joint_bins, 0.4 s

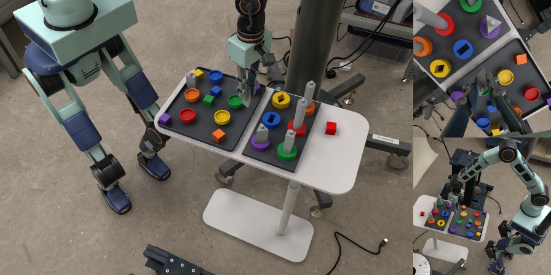R joints -21 43 6 99 -7 38 34, 492 219 821, 0 0 -100, -6 -100 0, 18. Torso joints 341. Base. Camera 933 -329 1519, -46 40 -79, 71 70 -6

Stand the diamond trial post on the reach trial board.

108 139 115 102 144 142 180 1 128 128 128 128
